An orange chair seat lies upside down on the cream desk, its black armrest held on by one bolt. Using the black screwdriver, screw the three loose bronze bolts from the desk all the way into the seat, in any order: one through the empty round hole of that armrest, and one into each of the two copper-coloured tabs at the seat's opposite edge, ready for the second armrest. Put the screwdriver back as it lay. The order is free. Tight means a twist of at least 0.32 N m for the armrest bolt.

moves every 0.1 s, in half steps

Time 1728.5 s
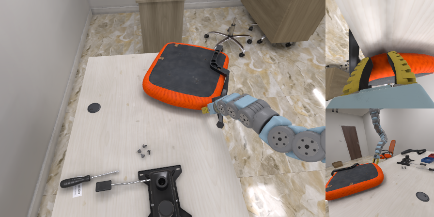C551 R555703412484582554404499472041e590633328

R499500506
R499500508
R497500510
R496500515
R496498519
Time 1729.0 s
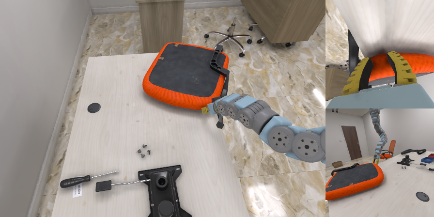C551 R555703412483582555404499472040e590633328

R495498523
R493498527
R492498533
R490498537
R490498539
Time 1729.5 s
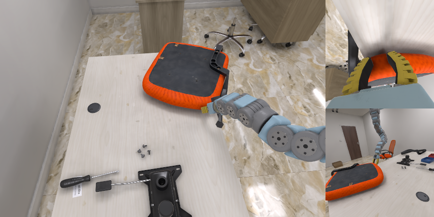C551 R554704413483582554404499471040e589634330

R499496510500500500500
hold
R499500506500502500500
hold
hold
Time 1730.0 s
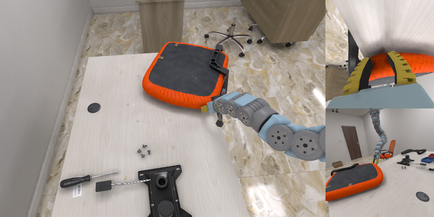C551 R554703414483582554404499471040e590634330

hold
R501502506502502498500
R499500508502504498500
R499498510502504498500
R497496512
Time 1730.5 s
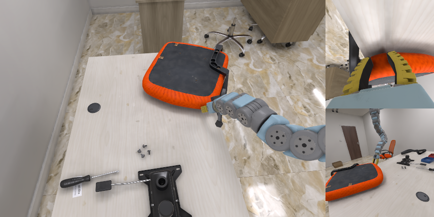C551 R554703414484582555404500473040e589633329

R498494514
R496492517502502500500
R496490521
R495488523
R493488527
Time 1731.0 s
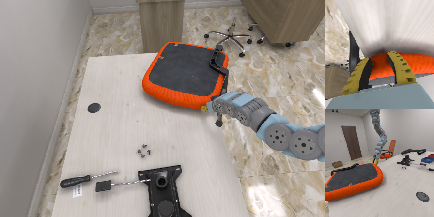C551 R554703414485583554404501472041e588633330

R491488529
R491486529
R491486529
R492488531
R493488531
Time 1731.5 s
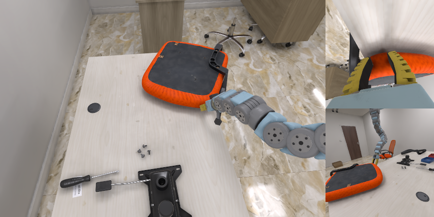C551 R553702416485583554404501472042e587633332

R493488531
R493488531
R493486531
R494488533
R492488533
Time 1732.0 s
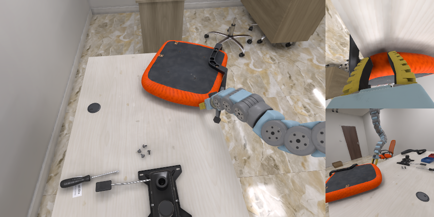C551 R553702418485583554404501472042e587634334

R492488531
R493488531
R494488533
R494490533
hold
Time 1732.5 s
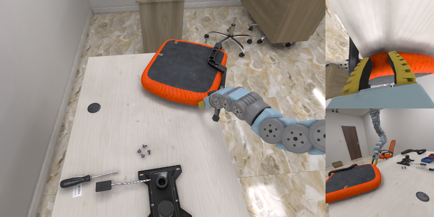C551 R552702421485583554404501472042e586634337

hold
hold
hold
hold
R496490515
R496490517
